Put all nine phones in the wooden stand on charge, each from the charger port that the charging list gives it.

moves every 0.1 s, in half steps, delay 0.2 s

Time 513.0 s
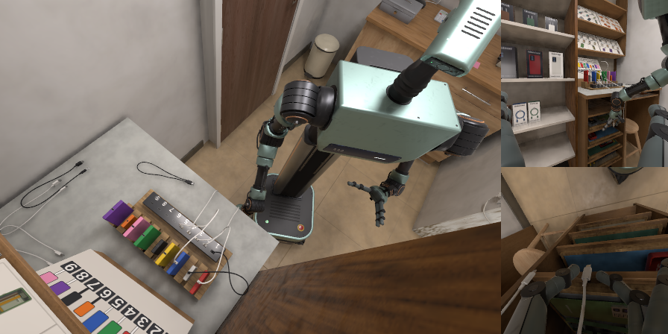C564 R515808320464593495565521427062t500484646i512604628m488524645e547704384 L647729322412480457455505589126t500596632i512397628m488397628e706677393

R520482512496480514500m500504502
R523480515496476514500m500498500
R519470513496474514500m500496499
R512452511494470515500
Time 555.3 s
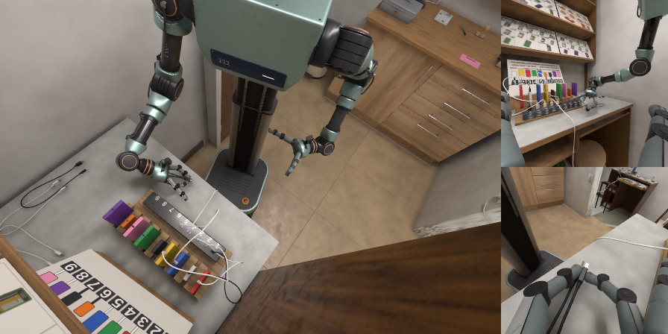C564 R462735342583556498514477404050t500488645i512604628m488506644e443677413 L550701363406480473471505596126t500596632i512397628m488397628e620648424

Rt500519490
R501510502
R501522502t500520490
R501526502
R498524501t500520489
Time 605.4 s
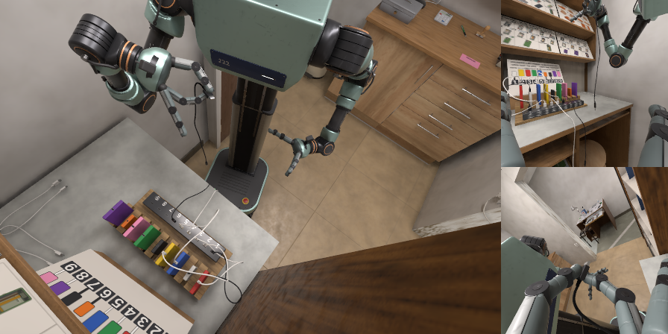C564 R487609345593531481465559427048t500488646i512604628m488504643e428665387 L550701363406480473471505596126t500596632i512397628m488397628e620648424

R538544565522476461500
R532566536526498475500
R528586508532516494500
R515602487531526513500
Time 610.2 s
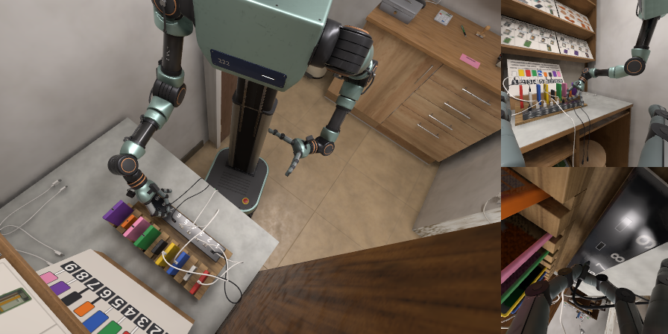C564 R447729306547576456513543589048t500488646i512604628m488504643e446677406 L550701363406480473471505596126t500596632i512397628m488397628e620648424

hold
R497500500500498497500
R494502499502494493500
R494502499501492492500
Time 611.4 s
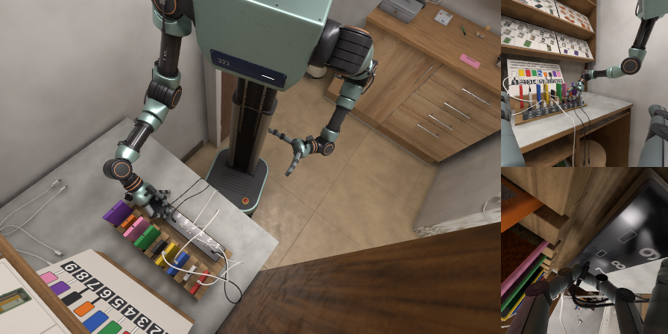C564 R446731305554574459511542590048t500488646i512604628m488504643e443675402 L550701363406480473471505596126t500596632i512397628m488397628e620648424

R501518502
R501520502t500501498
R501522502t500503496
Rt500504496
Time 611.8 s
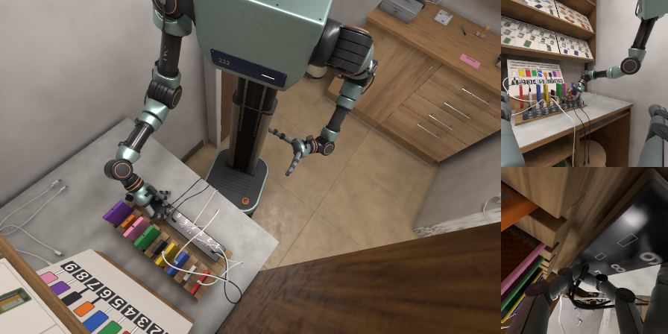C564 R446733305554573459511542590048t500488646i512604628m488503642e443675401 L551701363406480473471505596126t500596632i512397628m488397628e620648424

Rt500510495
Rt500518492
Rt500523490
R497504497
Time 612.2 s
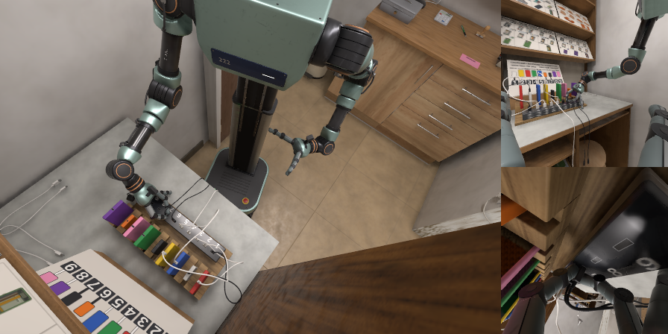C564 R446734306554573459511542590051t500483645i512604628m488499640e443675401 L551701364406480473471505596126t500596632i512397628m488397628e620648424

R496500498
R497500500t500507499
R498502501t500511498
Rt500515495
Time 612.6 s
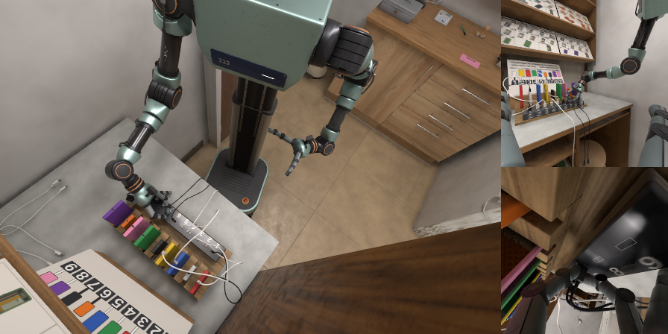C564 R446734305554573459511542590049t500487644i512604628m488502641e443675401 L550701363406480473471505596126t500596632i512397628m488397628e620648424

Rt500520491
Rt500506495m500505502
Rt500498497m500513503
Rt500490498
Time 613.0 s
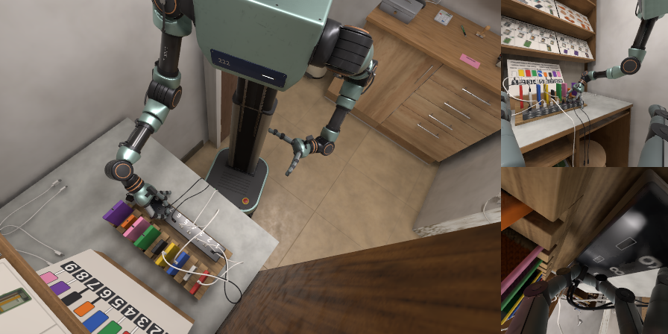C564 R446734305554574459511542590049t500487646i512604628m488503642e443675401 L550701363406480473471505596126t500596632i512397628m488397628e620648424

Rt500486499m500513502
Rt500489502m500514503
Rt500498503m500516504
Rt500504502m500518505
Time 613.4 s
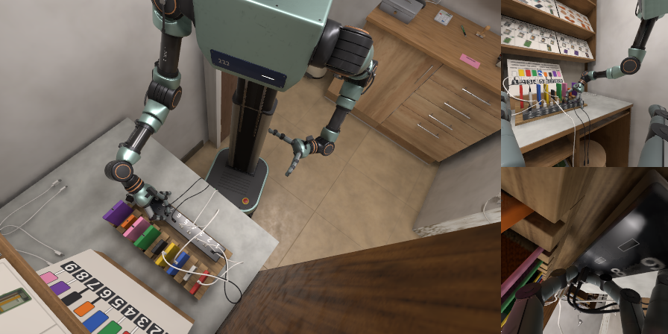C564 R446734305554574459511542590060t500479643i512604628m488510643e443675401 L550701363406480473471505596126t500596632i512397628m488397628e620648424

Rm500519505
Rm500520505
hold
Rm500520504
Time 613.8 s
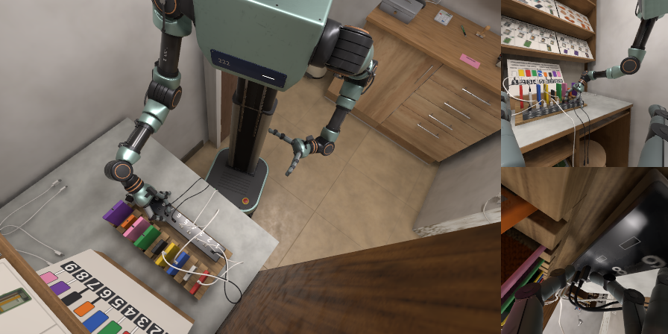C564 R446733305554573459511542590064t500478646i512604628m488515644e443675401 L550701363406480473471505596126t500596632i512397628m488397628e620648424

hold
Rm500520504
R499508511
R491496523m500520504
R482480541
R480458561m500516503
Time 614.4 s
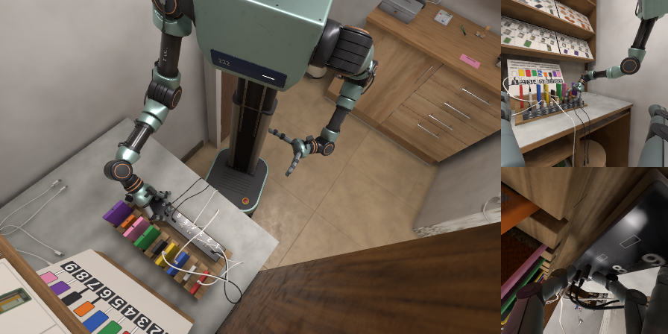C564 R446733305554573459511542590064t500479646i512604628m488518644e443675401 L550701363406480473471505596126t500596632i512397628m488397628e620648424

R486444574500498500500t500500501m500504501
R505456587503490503500t500501500m500490499
R525482596508482506500m500486498
R535506596511478507500
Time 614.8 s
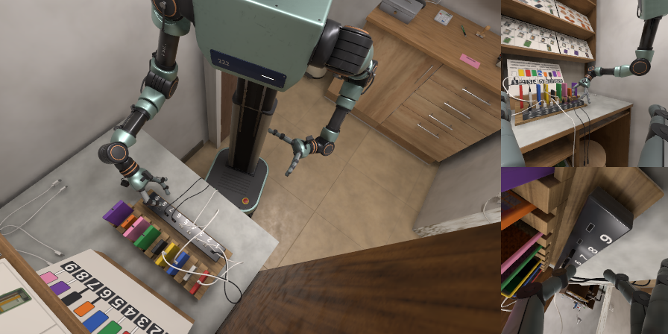C564 R442724319554574461510541591073t500479646i512604628m488535648e439676414 L550701363406480473471505596126t500596632i512397628m488397628e620648424

R538522593512476505500t500501500m500494499
R537528591511476507500
R537532591509476508500m500498500
R534534591508476509500
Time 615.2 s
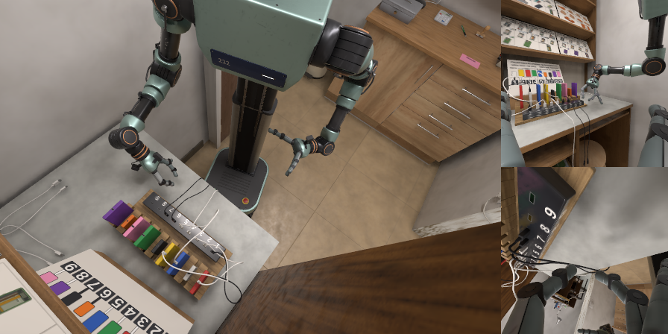C564 R450726340555580476492534594066t500480646i512604628m488523647e440676429 L550701363406480473471505596126t500596632i512397628m488397628e620648424

R533536592505474509500
R532540595503472510500
R528544594500472513500
R526548590494472515500
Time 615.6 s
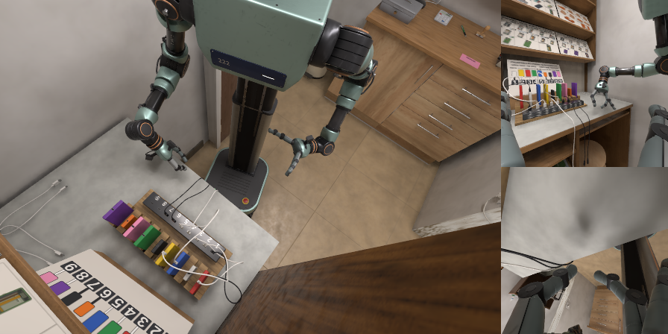C564 R457734360552584489473529592064t500481646i512604628m488521647e447675441 L550701363406480473471505596126t500596632i512397628m488397628e620648424

R520550587492470515500
R517556590490468516500
R515558587490468516500
R515558584492468515500
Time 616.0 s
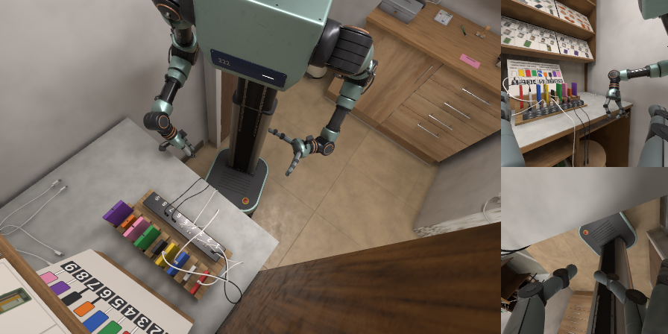C564 R463745380544590496450528582064t500481646i512604628m488521647e456671454 L550701363406480473471505596126t500596632i512397628m488397628e620648424

R515558584493466514500
R516556585495466512500
R518556587496466511500
R520552587498464510500
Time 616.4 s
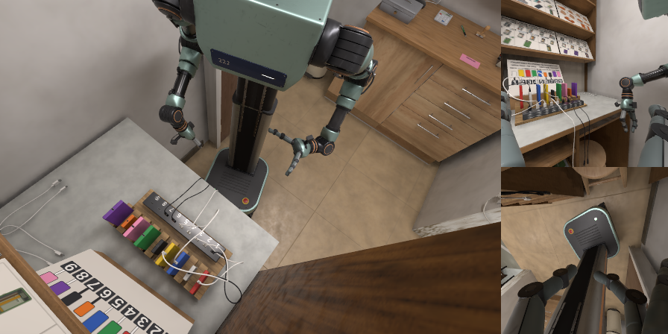C564 R466758399535594500428527565064t500481646i512604628m488521647e465665464 L550701363406480473471505596126t500596632i512397628m488397628e620648424

R523548587501464507500
R523544590499462506500
R523542593499458506500
R523538593499454506500
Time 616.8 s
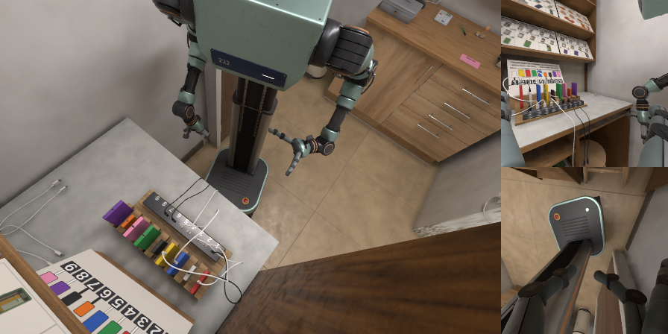C564 R470768416529596507414523546064t500481646i512604628m488521647e472660469 L550701364406480473471505596126t500596632i512397628m488397628e620648424

R523534593498450504500
R519528591498444504500
R513524585497442503500
R506516563497452503500
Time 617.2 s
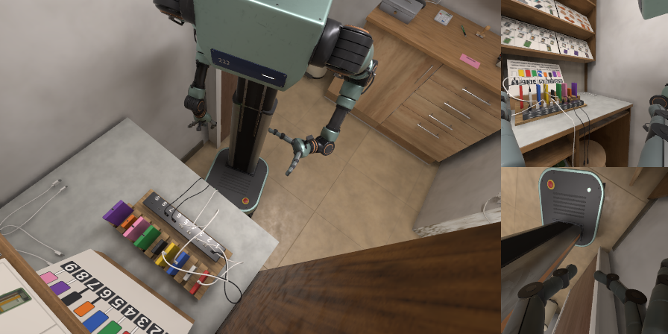C564 R476778440520597515402519508064t500481646i512604628m488521647e477656473 L551701364406480473471505596126t500596632i512397628m488397628e620648424

R499508540498466501500
R497504518500482500500
hold
hold
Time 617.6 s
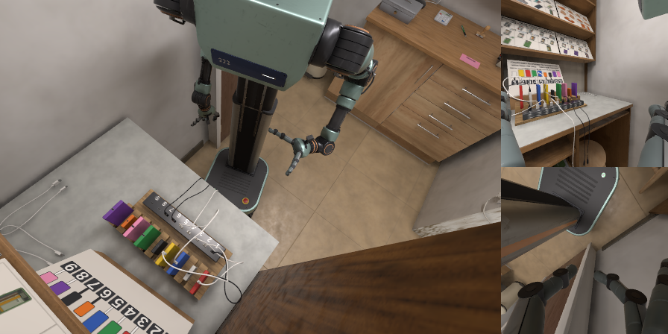C564 R477781453514597519405518476064t500481646i512604628m488521647e480653475 L551701364406480473471505596126t500596632i512397628m488397628e620648424

hold
hold
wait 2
R497500497
hold
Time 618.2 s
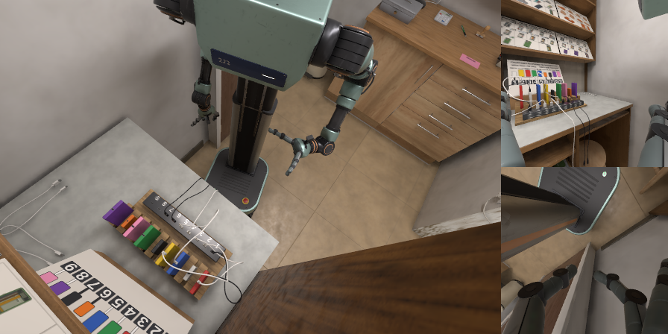C564 R477781453513597519405518475064t500481646i512604628m488521647e480653475 L551701364406480473471505596126t500596632i512397628m488397628e620648424

hold
R499500498
hold
B501503502
B504512507
B509526514
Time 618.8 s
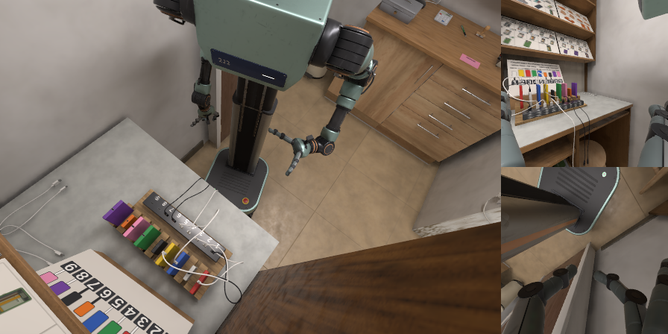C564 R476781452514597519405518475064t500481646i512604628m488521647e480654475 L551701364406480473471505596126t500596632i512397628m488397628e620648424

B514539521
B518548526
B519554529
B520557531
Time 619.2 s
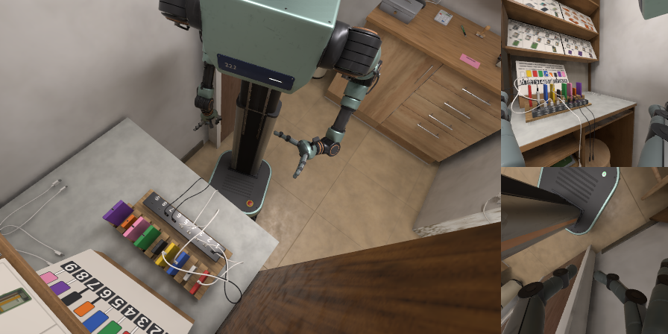C564 R481782447514597519406519472064t500481646i512604628m488521647e486654466 L557700361407480470468505595126t500596632i512397628m488397628e629649421

B519553529
B517547527
B513537521
B508524514
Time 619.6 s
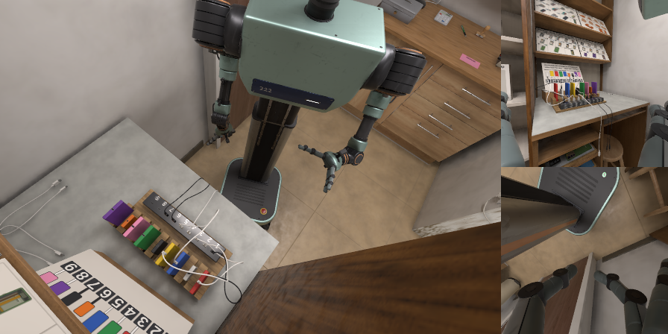C564 R502781424511597521409518463064t500481646i512604628m488521647e502654447 L587701346410480461459504591126t500596632i512397628m488397628e648648415

B504512507
hold
hold
hold
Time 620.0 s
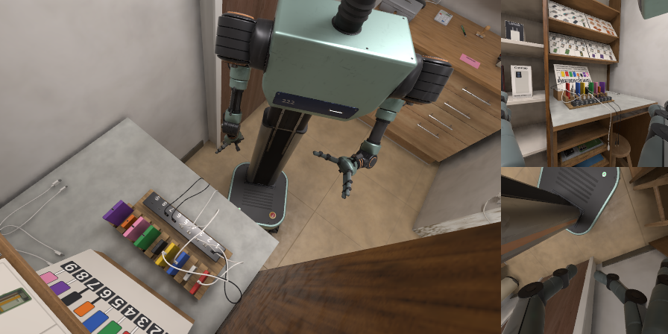C564 R511781416510597522410518459064t500481646i512604628m488521647e510654439 L600701341412480457455504589126t500596632i512397628m488397628e657648413

hold
hold
hold
hold
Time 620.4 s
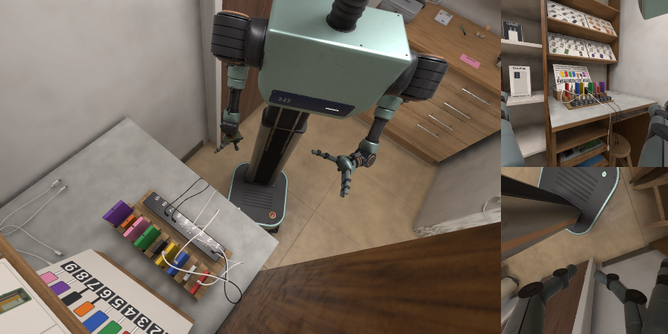C564 R510781416510597521411518459064t500481646i512604628m488521647e510653439 L598701342412480457455505589126t500596632i512397628m488397628e657648413

hold
hold
hold
R499506498e500506500 L500506497e500506500
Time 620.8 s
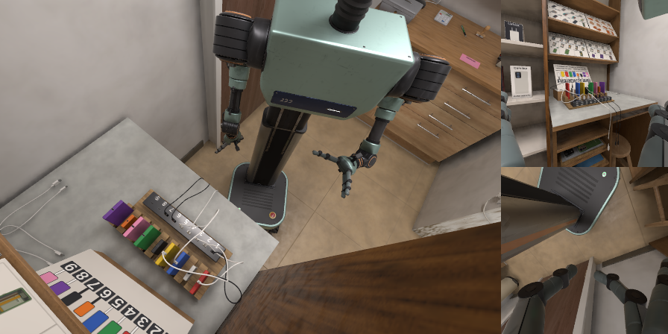C564 R511781416510597521411518459064t500481646i512604628m488521647e510653439 L599701342412480457455505589126t500596632i512397628m488397628e657648413

R500518497e500520500 L500520497e500520500
R500534497e500534500 L499534498e500536500
R500546500e500544497 L499546498e497544500
R500552500e499548493 L499552498e495550497
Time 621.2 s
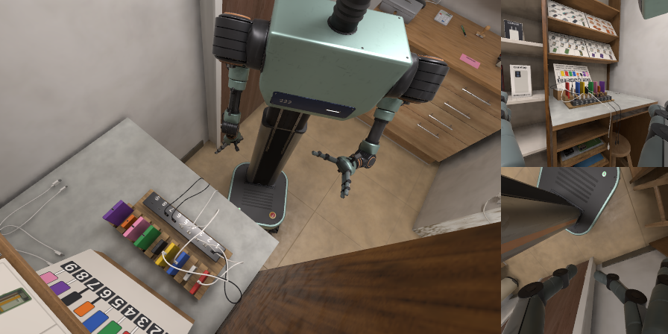C564 R511783416510597521411518459064t500481646i512604628m488521647e510656439 L599703342412480457455505589126t500596632i512397628m488397628e657650413

R499546498e499544496 L499546498e496546498
R499540498e499540498 L499540498e500540500
R499536498e500538503 L499536498e501538502
R499540498e500542500 L499540498e501542502
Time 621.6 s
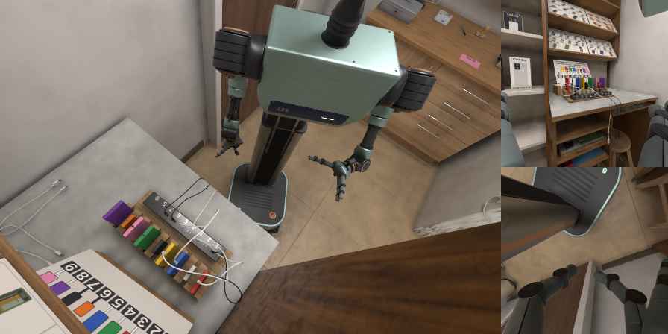C564 R511794416510597521411518459064t500481646i512604628m488521647e510666438 L599713342412480457455505589126t500596632i512397628m488397628e656661413

R500540500e500540500 L500540497e502540499
R499538498e501538502 L500538497e503538500
R499526498e502530509 L499526498e508530504
hold
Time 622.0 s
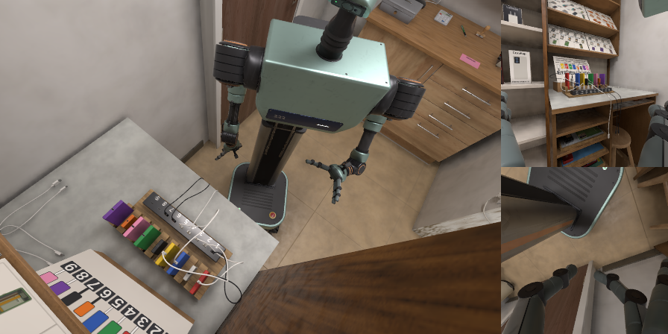C564 R511803416510597521411518459064t500481646i512604628m488521647e510675438 L599722342412480457455505589126t500596632i512397628m488397628e656670413

hold
hold
hold
hold
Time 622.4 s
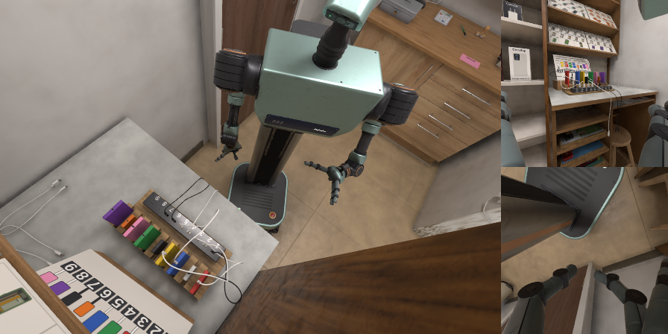C564 R511806416510597521411518459064t500481646i512604628m488521647e510678439 L599725342412480457455505589126t500596632i512397628m488397628e658673413

R495500491497486500500
R492500484492470499500
R485498473486454499500
R482498466483442501500
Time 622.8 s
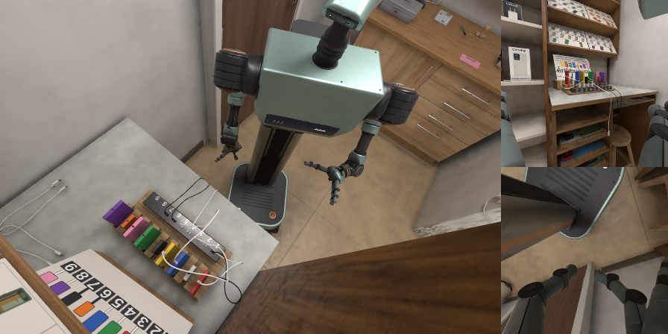C564 R510806416509597521412518456064t500481646i512604628m488521647e510678439 L599726342412480457455505589126t500596632i512397628m488397628e657673413

R481498458483434501500
R480496454483432501500
R477496454484434503500
R477496460485434507500
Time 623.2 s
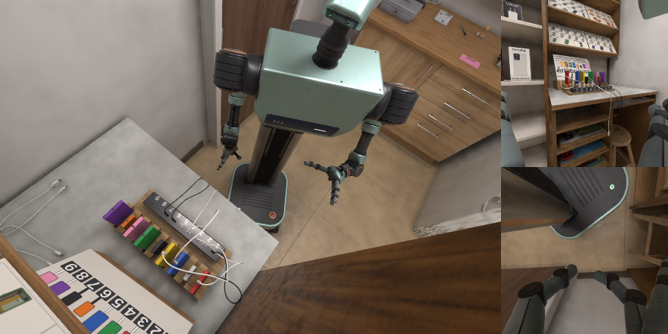C564 R507806410503599513433512427064t500481646i512604628m488521647e511678439 L599726342412480457455505589126t500596632i512397628m488397628e657673413

R476496462486432509500
R479494465489432512500
R479492468490432513500
R480492470493432514500
